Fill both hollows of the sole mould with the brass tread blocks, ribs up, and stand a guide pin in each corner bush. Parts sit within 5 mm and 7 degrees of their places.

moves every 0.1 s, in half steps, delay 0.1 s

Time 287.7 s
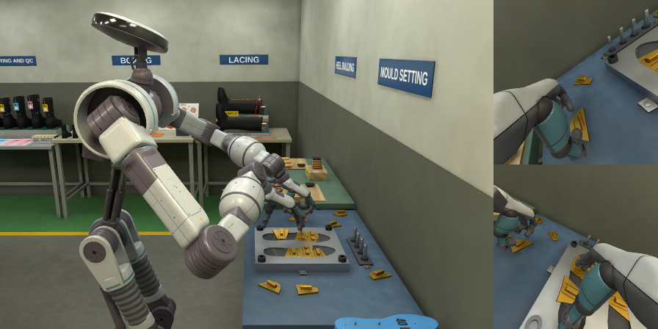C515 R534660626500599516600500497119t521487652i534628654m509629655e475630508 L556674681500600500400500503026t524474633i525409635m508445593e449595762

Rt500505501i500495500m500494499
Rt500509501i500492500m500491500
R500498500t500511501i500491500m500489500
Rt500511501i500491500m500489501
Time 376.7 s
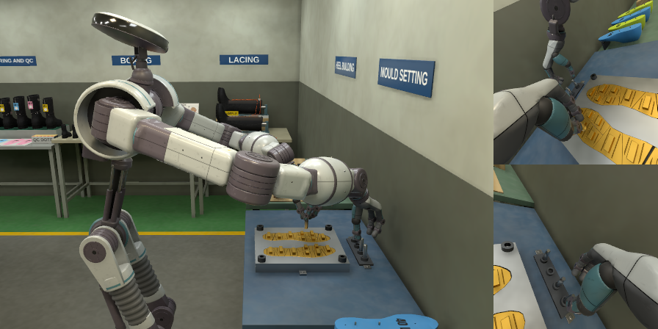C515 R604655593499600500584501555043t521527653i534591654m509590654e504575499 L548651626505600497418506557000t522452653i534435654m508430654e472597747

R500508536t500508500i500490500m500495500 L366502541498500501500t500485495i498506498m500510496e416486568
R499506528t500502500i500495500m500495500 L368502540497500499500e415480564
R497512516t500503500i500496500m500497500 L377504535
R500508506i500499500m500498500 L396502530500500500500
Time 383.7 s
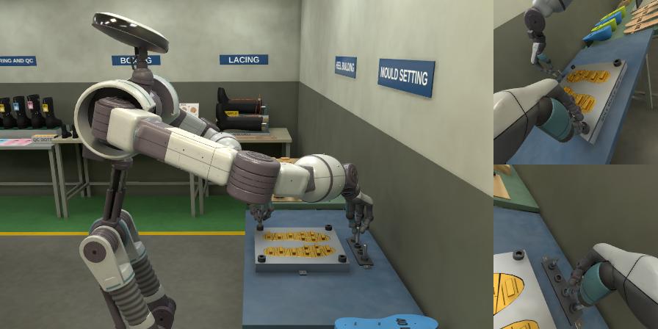C515 R594651597501600500583499556000t522547652i534565654m509570654e499574492 L511658637508600500419507559006t522456653i534432654m509426655e447595763

R368500462501500497500m499490496e432500410 L504470499i499487500m500492500
R364502463501500497500e427502413 L510460499t500504500i499494499m500498500
R364500463502500499500e423504419 L536466494i500499500
R364500463502500499500e420504424 L564484490501500502500
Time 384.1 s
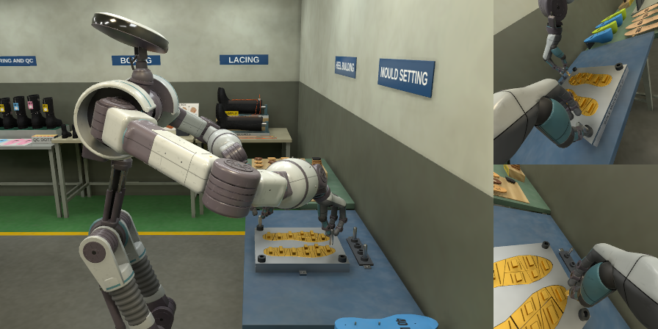C515 R567651589504600502583495555000t522546652i534564654m509569654e484575473 L512651637508600500419507559026t522464653i533418654m509418654e450593762

R364502463502500499500e418504429 L598496484501500504500
R364504463e415504433 L622500478501500504500
R366502463502500499500e412500438 L634498476499498503500
R366502463502500499500e411496440 L634498478499498503500
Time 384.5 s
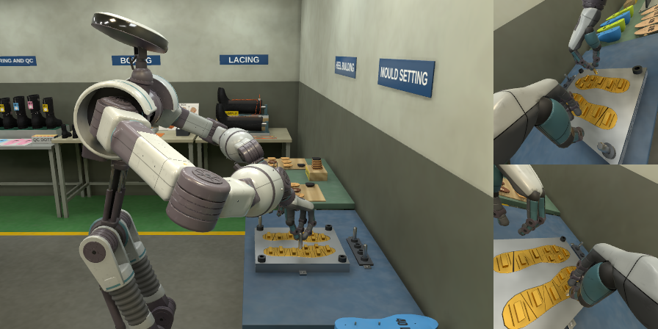C515 R539651581506600503583493555000t522546652i534564654m509569654e466576459 L534650633506600500419504559025t522465653i534419654m509419654e464595753

R375502466e416494447 L633500480501500502500
R393500472502498499500e426492458 L632498479501500502500
R429502480 L634498478
R462506488 L635502480501498502500
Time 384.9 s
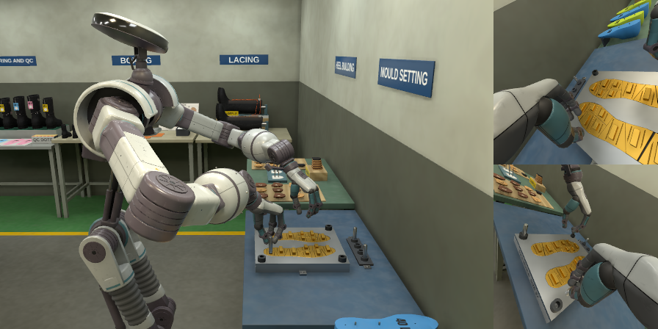C515 R514651574508600504583491555000t522546652i534564654m509569654e450575449 L562650629503600500419502558025t522465653i534419654m509419654e480596740

R488504496 L637504479e569496427
L635506480498498501500e567492421
L623522482498498501500e557500420
L605538484500500500500e547506424
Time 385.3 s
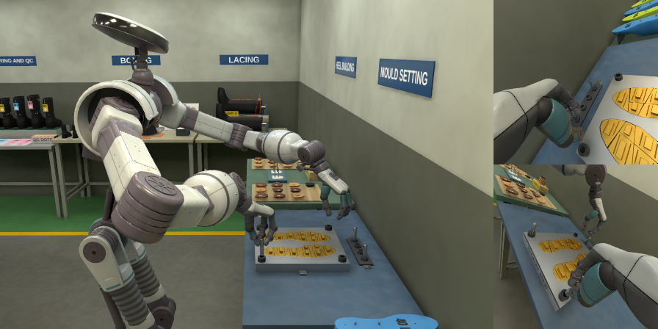C515 R512652573508600504583491555000t522546652i534564654m509569654e449574449 L590651624500600500418500558025t522465653i534419654m509419654e494595724

L568542489
L537532496
L515516501
L503508501
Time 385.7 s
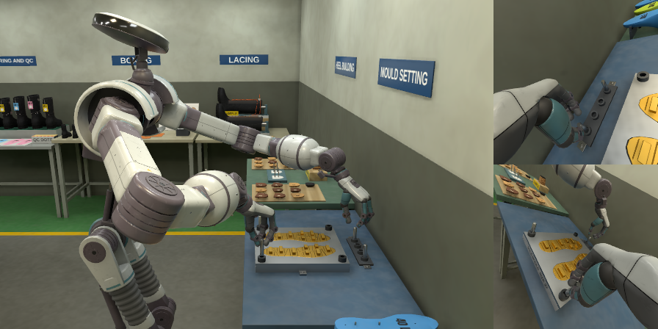C515 R512652573507600504583491555000t522546652i534564654m509569654e449574449 L604658622499600500419499558025t522465653i534419654m509419654e499596715

R498500501
hold
hold
hold
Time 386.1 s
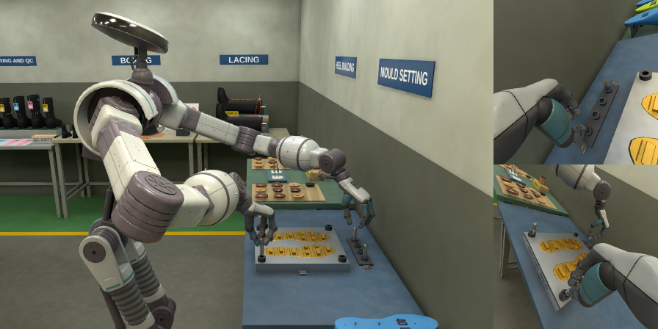C515 R511652573507600504583491555000t522546652i534564654m509569654e449574449 L604658622500600500418500558025t522465653i534419654m509419654e499596716

R499500503498500501500
R498500505494500500500
R498502505494500500500
R499506503
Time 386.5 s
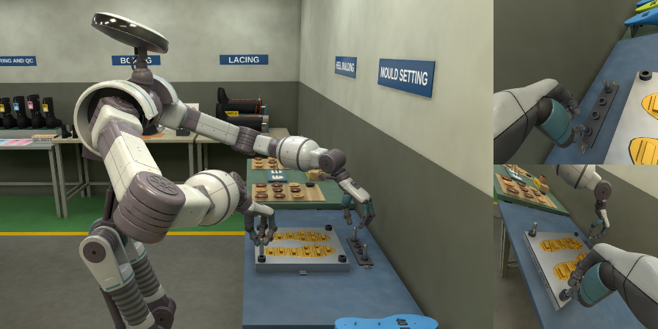C515 R511652574507600502583493556000t522546652i534564654m509569654e451575450 L604658622500600500418500558025t522465653i534419654m509419654e499596716

R500508500498500501500
R500508500t499514496i498496499m499490495
R500508500
R500510500
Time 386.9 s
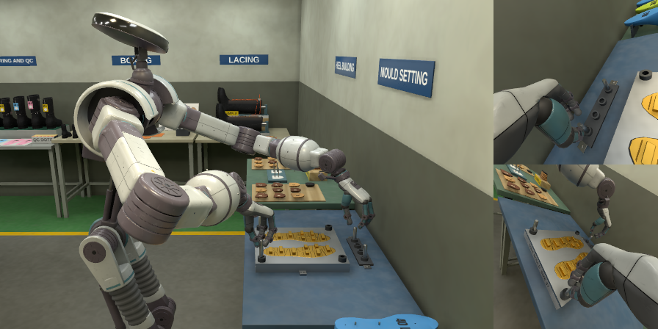C515 R511653574507600501583494556000t522546652i533564654m508569654e452576450 L604658622500600500418500558025t522465653i534419654m509419654e499597716

R500510500
R500510500
R500510500
R500510500
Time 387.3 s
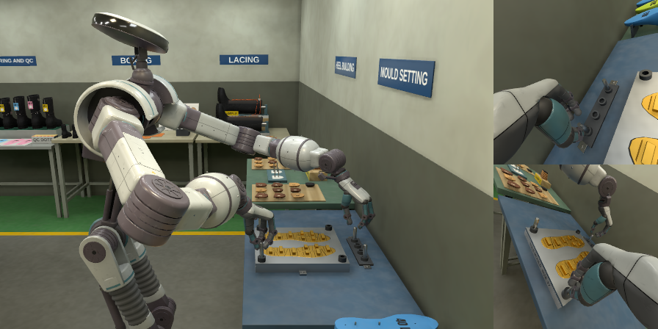C515 R511656574507600501583494556000t522547653i533565655m508569654e452577451 L604658622500600500418500558025t522465653i534419654m509419654e499597716

R500510500
R500510500
hold
R500500500
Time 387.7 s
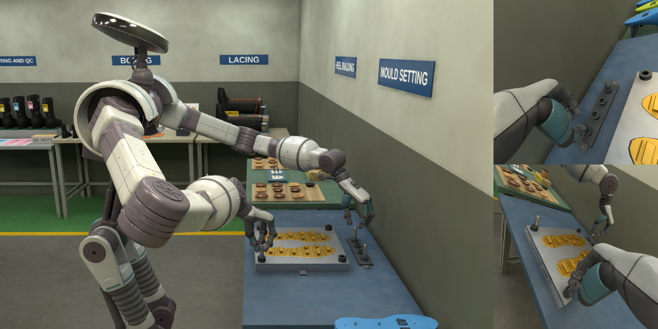C515 R511657574507600501583494556000t521547653i533565655m508569654e452578451 L604658622500600500418500558025t522465653i534419654m509419654e499596716

hold
hold
hold
hold
hold
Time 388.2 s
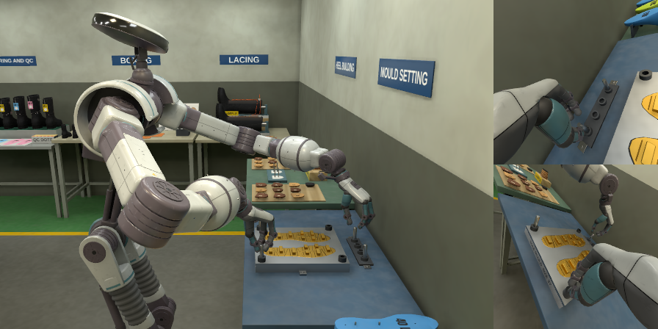C515 R511657574507600501583494556000t521547653i533565655m508569654e452578451 L604658622500600500418500558025t522465653i534419654m509419654e499597716

L500504500
R500500500 L502508499
L502516499
L500524500
L498526501
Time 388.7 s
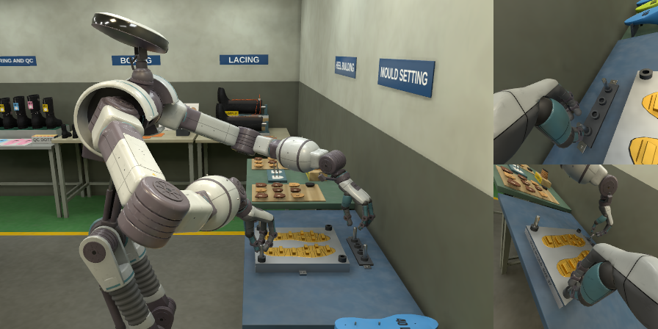C515 R511657574507600501583494556000t521547653i533565655m508569654e452578451 L604660622500600500418500558025t522465653i534419654m509419654e498598715

L499520498
L501510497
L500506500
hold
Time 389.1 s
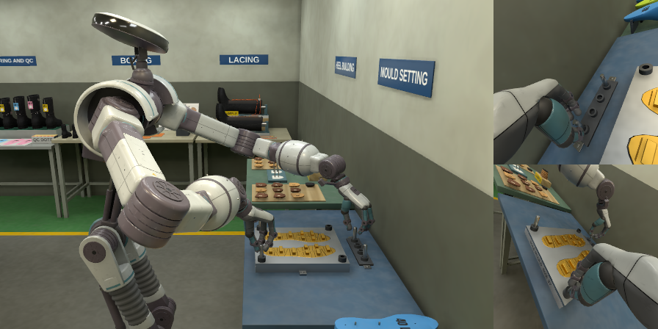C515 R511657574507600501583494556000t521547653i533565655m508569654e452578451 L604664622500600500418500558025t522465653i534419654m509419654e498599714

L500502500
Li500501500m500501500
Lt500496500i500504500m500504500
Li500505500m500504500
Li500505500m500504500
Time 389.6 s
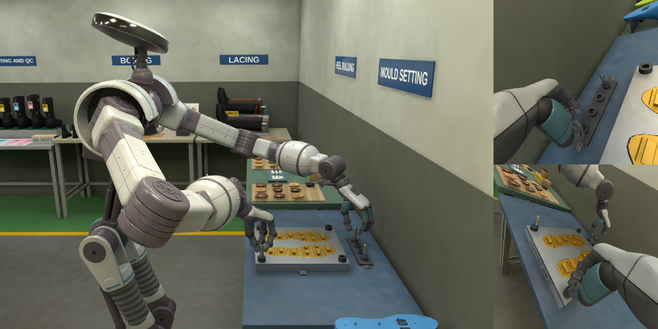C515 R511657574507600501583494556000t521547653i533565655m508569654e452578451 L604665622500600500418500558021t522463653i534421655m509421654e498599714

Lt500497500i500505500m500504500
Lt500497500i500505500m500504500
Li500505500m500505500
Rt499513495i499496498 Lt500497500i500505500m500505500
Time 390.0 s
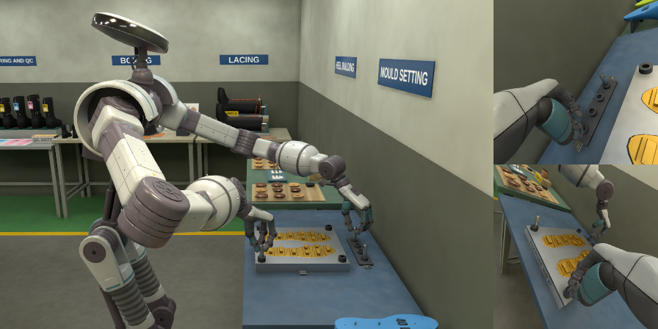C515 R511657574507600501583494556000t521547653i533565655m508569654e452578451 L604665622500600500418500558012t522459653i534428655m509426654e498599714

Lt500497500i500505500m500505500
Lt499497500i500505500m500505500
Lt499500500i499501500m500500499
Lt500495498i499502498m500502498
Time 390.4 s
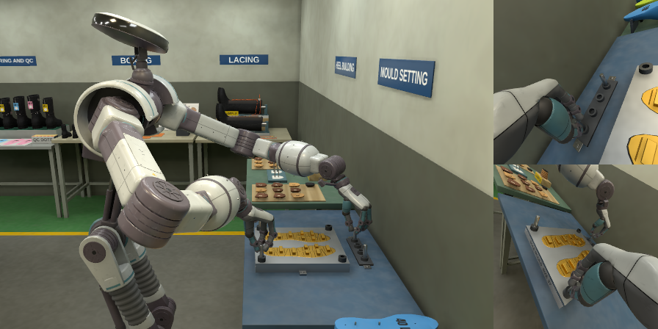C515 R511657574507600501583494556000t521547652i533565654m508569654e452578451 L604664622500600500418500558005t522458653i534433655m509431655e498599714

Lt501489496i499504497m500504497
Lt501488496i499505498m500505498
Lt501490497i499504499
hold
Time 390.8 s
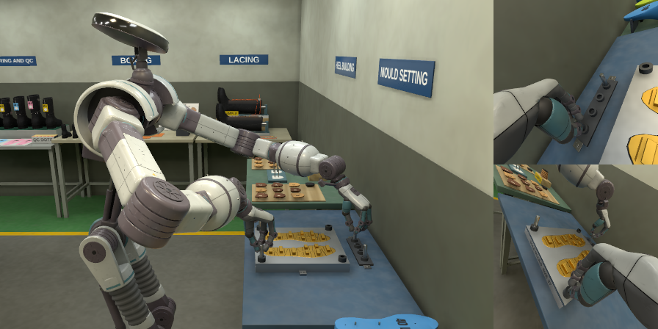C515 R511657574507600501583494556000t521547652i533565654m508569654e452578451 L604665622500600500418500558002t522455652i534434654m509431654e498599714

Lm499506498
hold
hold
Rt499507498i500498499m500494497 L500496500
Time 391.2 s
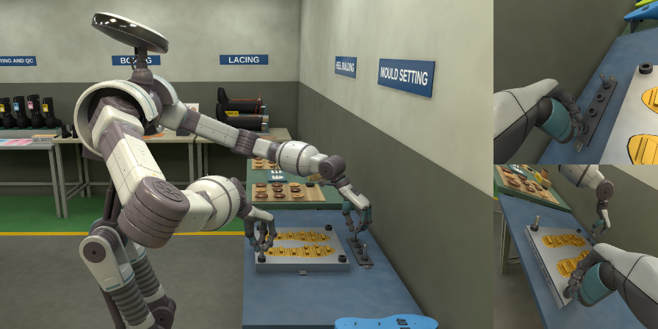C515 R511657574507600501583494556000t521547652i533565654m508569654e452578451 L604665622500600500418500558002t522455652i534434654m509431654e498599714

R500498500t500499500i500499500m500499500 L500490500
Ri500501500m500501500 L498476501
R500498500 L495464504
Rt500500499i500502500m500501500 L481454513
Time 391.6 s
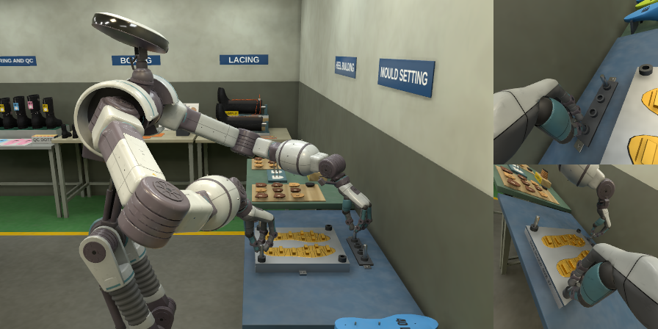C515 R511657574507600501583494556003t521545653i533565654m508571655e452578451 L603661622500600500418500558002t522455652i534434654m509432654e498598715

R498496501t500499500m500501500 L464452525497500499500t500489497i499505498m500506497
R498490501t500495500i500506500m500505499 L438462541494500496500t500487496i499506498m500507496e455488577
R500482500t500491500i500515500m500509499 L419476552494500494500t501486496m499508496e437492592
R503468501t500490501i500515500m501510500 L415488553495500493500m499508496
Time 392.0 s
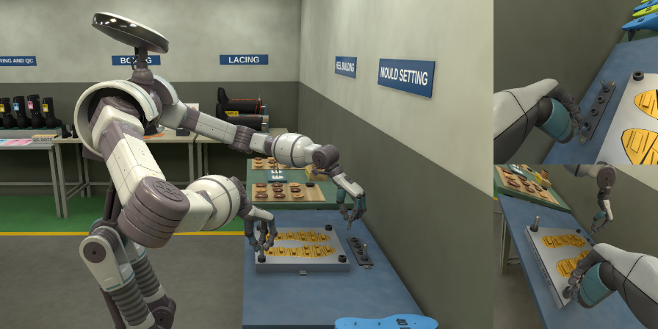C515 R511656574507600501583494556010t521542652i534570654m508574654e451577451 L594653628503600498418504558001t522455652i534434654m509432654e489595730

R511460502t500494500i500509500m501505500 L423496546496502495500t500486495i498506498
R540470505t500499500i500502500 L449504531m500509496
R571488509501500502500t500501500m500499500 L476506517498500501500
R604498512e560496532 L493506505
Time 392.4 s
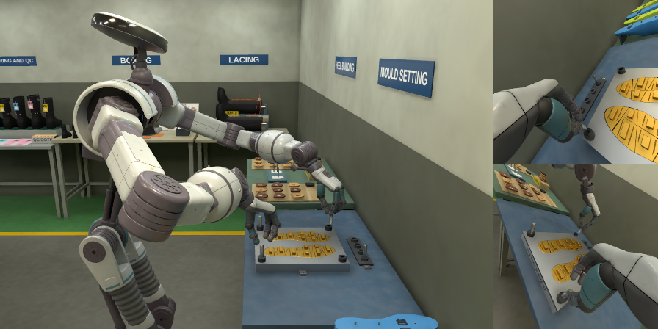C515 R516649575507600501583494556026t521535653i534581654m509581654e456575452 L580651637507600496419508558000t522454652i533435654m509432654e480596741

R625500513499502503500e573494540
R633500516499502503500e578494547
R634500518499500503500e575496550
R633498516501500502500e572496553
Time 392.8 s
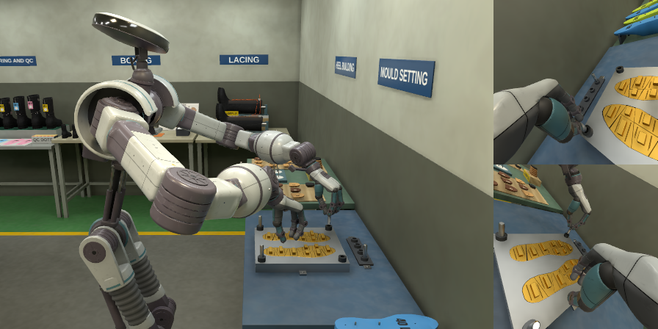C515 R542649578504600500583496555025t521536653i534581654m509581654e472574462 L580652637506600495419508558000t522454652i533435654m509431654e479596741

R635498516501500502500e571496556
R635502516e570496560
R635500516500500500500e568496567
R635502516e568496571
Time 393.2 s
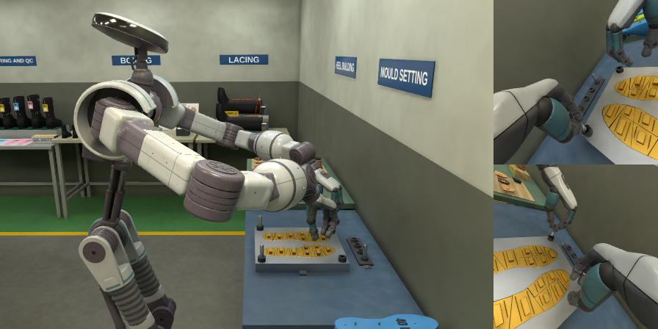C515 R570649582502600500583498555025t521536653i534581654m509581654e487572475 L580652637506600495419508558000t522454652i533435654m509431654e479596741

R633506516500502500500
R620526515
R602538513500500500500
R568540506
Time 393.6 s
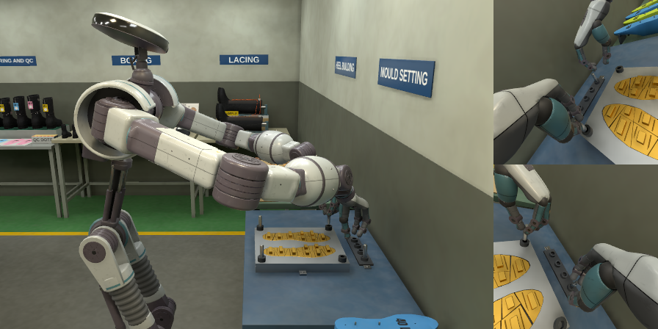C515 R597652586500600500584500555025t521536653i534581654m509581654e499574491 L580652637506600495419508558000t522454652i533435654m509431654e479596741

R535530503e517510530
R510516499e506502511
R502504499499500498500
hold
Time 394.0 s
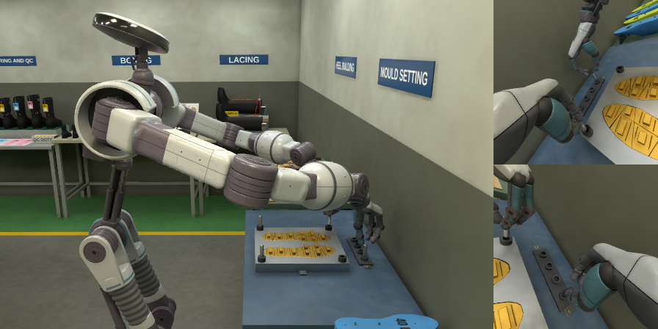C515 R604657586500600500583500555025t521536653i534581654m509581654e502575495 L580652637507600495419508558000t522454652i533435654m509431654e479596741

hold
hold
Lt499487495i499505498
L499500498502500499500
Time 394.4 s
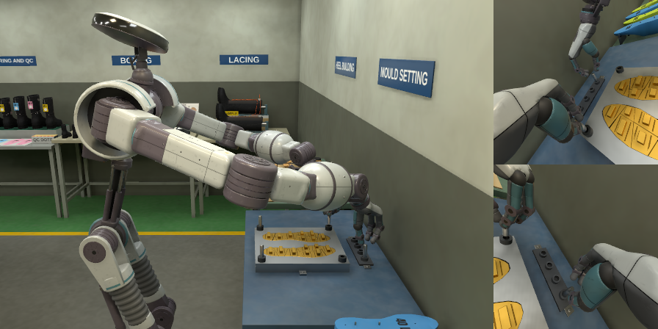C515 R604657586500600500583500555025t521536653i534581654m509581654e501576495 L580652637506600495419508558000t522454652i533435654m509431654e479596741

L498504494506500500500
L499506492507500502500
L501506496
L499508498
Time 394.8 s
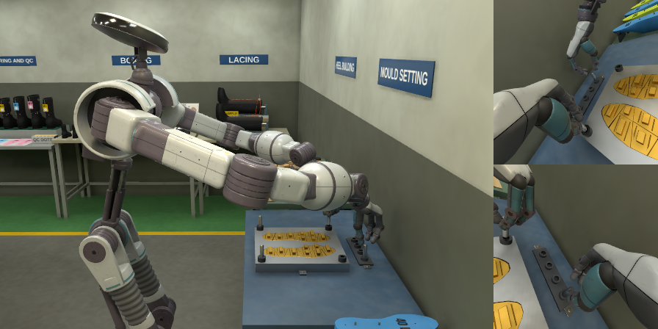C515 R604657586500600500583500555025t521536653i534581654m509581654e501576495 L580653636506600499419506558000t522454652i534435654m509431654e481596739

L498510501502502499500
L500510500
L500510500500500500500
L499512498
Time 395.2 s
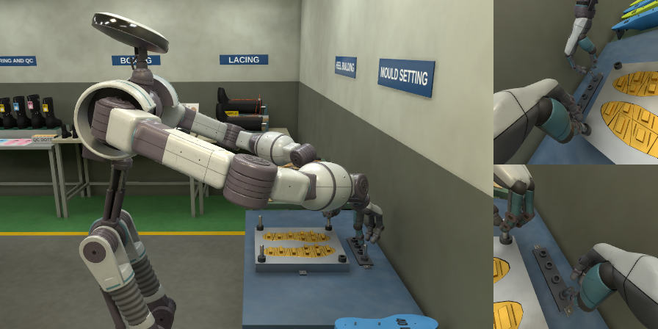C515 R604657586500600500583500555025t521536653i534581654m509581654e501576495 L580655636506600500419505559000t522454652i534435654m509431654e481597739

L499510498
L500508500
L498508501t498487496m499510495
L498510501
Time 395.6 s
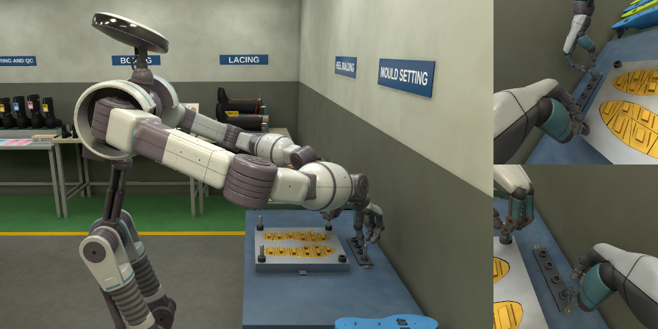C515 R604657586500600500583500555025t521536653i534581654m509581654e501576495 L580657636506600499419505558000t522454652i534435654m509431654e480598739

L500510500
L500508500
L500500500
hold
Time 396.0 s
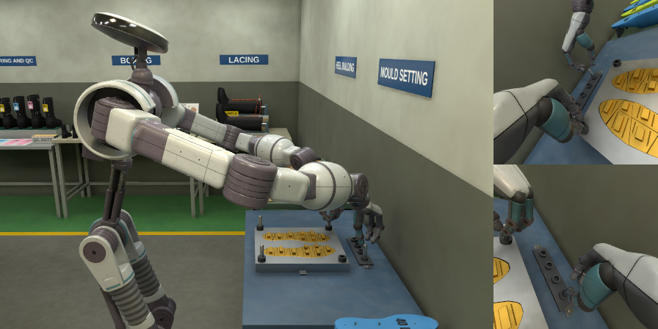C515 R604657586500600500583500555025t521536653i534581654m509581654e501576495 L580658636506600499419505558000t522454652i534435654m509432654e480598739

hold
hold
hold
hold
R501502502 L500500500
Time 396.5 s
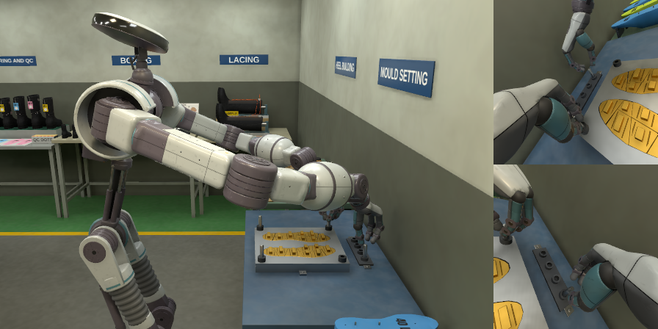C515 R604657586500600500583500555025t521536653i534581654m509581654e501576495 L580658636506600499419505558000t522454652i534435654m509432654e480598739

R501508504
R501518504
R501524502 Li499503499
R500522500
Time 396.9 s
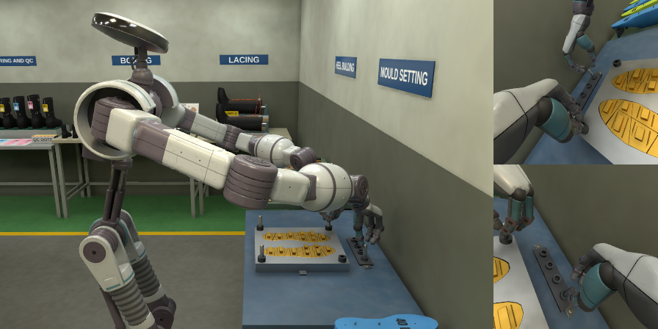C515 R604660587500600500583500555025t521536653i534581654m509581654e502577497 L580658636506600499419505558000t522454652i534435654m509432654e480598739

R500518500
R500514500
hold
R500502500
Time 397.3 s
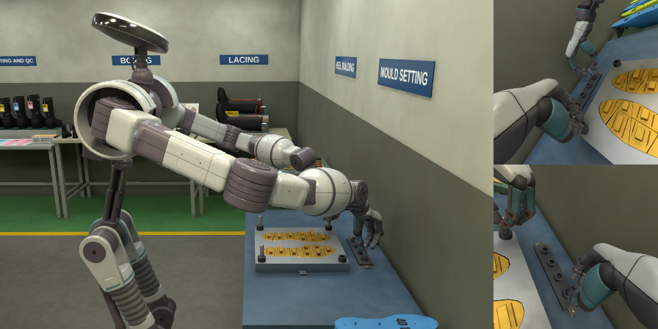C515 R604663587500600500583500555025t521536653i534581654m509581654e501579497 L580658636506600499419505558000t522454652i534435654m509432654e480598739

Rm500499500
Rt500504500i500496500m500496500
Rm500496500
Ri500496500m500495500
Rt500503500i500496500m500495500
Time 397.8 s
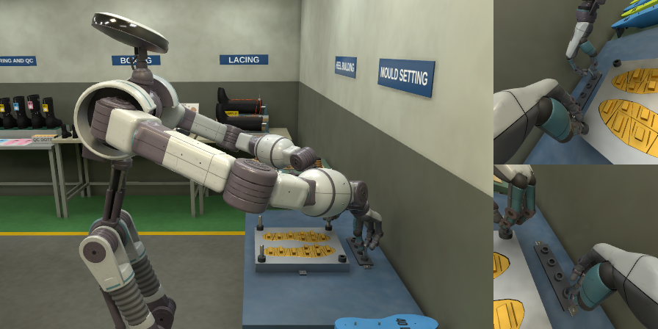C515 R604663587500600500583500555018t522539653i534578654m509577654e501579497 L580658636506600499419505558000t522454652i534435654m509432654e480598739

Rt500503500i500496500m500495500
Rt500503500i500496500m500495500
Rt500503500i500496500m500495500
Rt500503500i500496500m500495500
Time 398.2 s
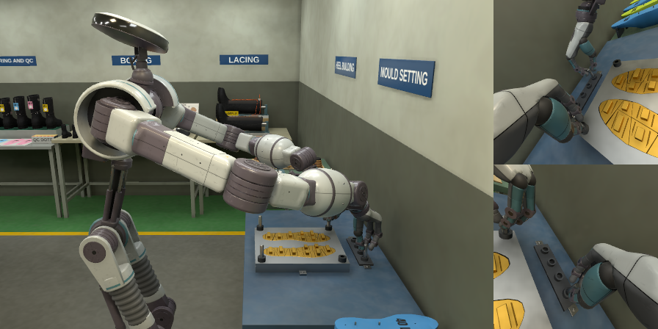C515 R604663587500600500583500555009t522542653i534573654m509571654e501579497 L580658636506600499419505558000t522454652i534435654m509432654e480598739

Rt500504500i500496500m500495500
Rt500499500i500495500m500501500
Ri500495500
Rt499502500i499500500m500498499
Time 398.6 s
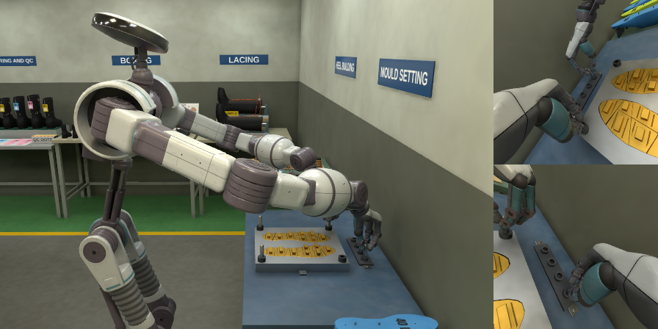C515 R604663587500600500583500555006t522542653i534568655m509569655e501579497 L580658636506600499419505558000t522454652i534435654m509432654e480598739

Rt500509498i499499499m500494498
Rt501513497i499498499m500493498
Rt501513496i499495498m500494497
Rt501513496m499493497
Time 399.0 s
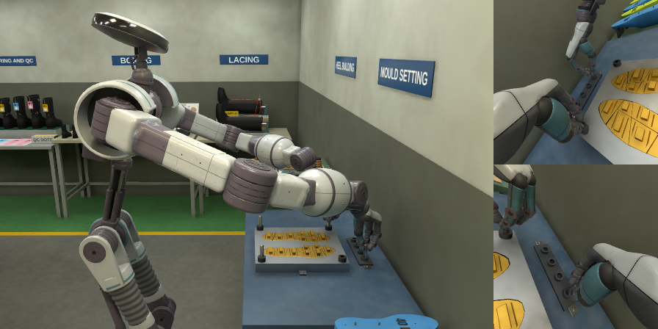C515 R604663587500600500583500555003t522544653i533568655m509568655e501579497 L580658636506600499419505558000t522454652i534435654m509432654e480598739

hold
hold
R500498500i499495498 Lt499493498i499502500m500505498
R500492500 L500498500t499500500i500501500m500501500
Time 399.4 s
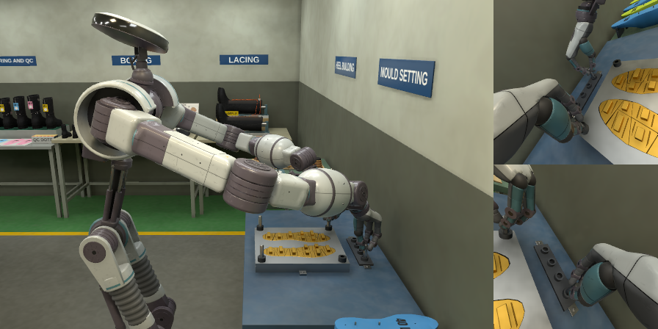C515 R604663587500600500583500555002t522545653i533568654m509568655e501579497 L580658636506600499419505558000t522454652i534435654m509432654e480598739

R500478500t500513496m500492497 Lt500501500i500499500m500499500
R495464498m500492496 L500498500
R479454488501498497500 Lt500500499i500498500m500499500
R460454476503498497500t501515495i499494498m499491496e473472448 Lt500501500i500498500
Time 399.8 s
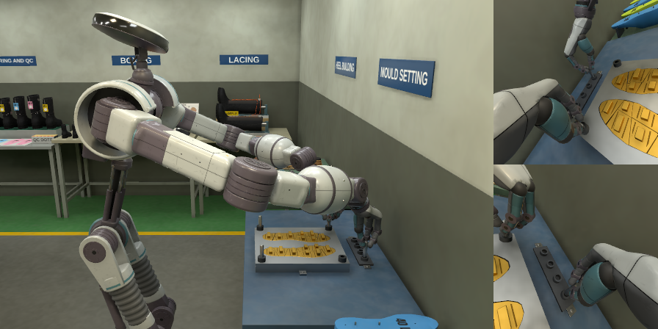C515 R604658587500600500583500555002t522545653i533567654m509567655e500576494 L580658636506600499419505558004t522456653i534433654m509430654e480598739

R437462461504500494500t501517494i499493497m499491495 L499494498t500505500i500494500m500495500
R419474450504500494500 L499484498t500510500i500488499m500489499
R412494449504500494500 L497460503t500510501i500487500m500489500
R423498455505500496500i498494498 L495432510t500505500i500492500m500494500
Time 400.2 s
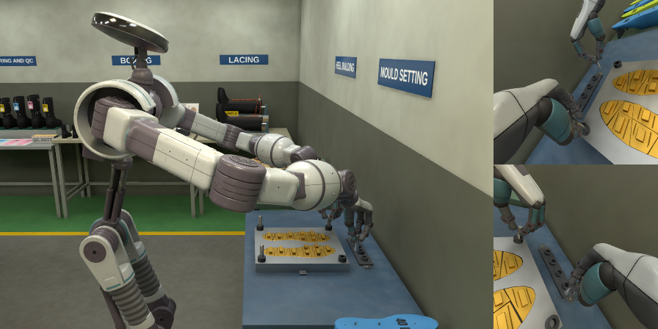C515 R590651578505600503583494556001t522546653i534567654m509567655e488574477 L580656636506600499419505558019t522463652i534425654m509422654e480597739

R448500472503500497500 L489412534t500500501i500497501
R474504486 L475416562501500504500m500501500
R490506497 L466434590500500506500
L458458608e436448576
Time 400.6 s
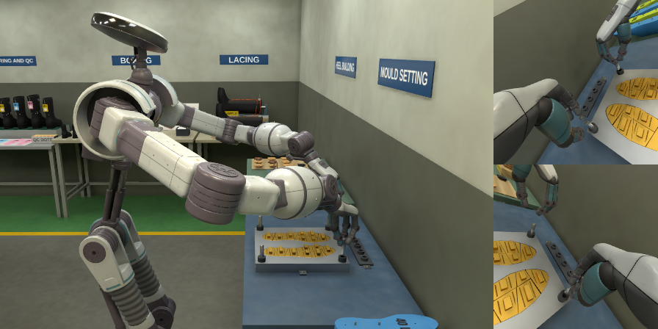C515 R580651572508600505583491555001t522546653i533567654m509567655e481574470 L576638645505600500419504558026t522465653i534419655m509419654e475587749

Re504494499 L453484619500500506500
L452494617500500506500
L457498606500500506500
L462500590
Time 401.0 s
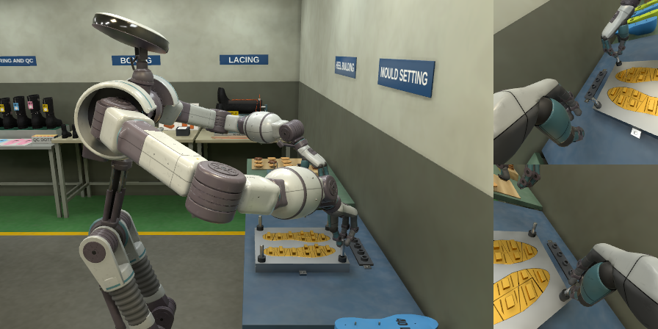C515 R580652573507600505583491555001t522546653i533567654m509567655e482574470 L566635669502600500419502558025t522465654i534419655m509419654e458579764

L477502561501500504500
L488502532
L497502510
hold
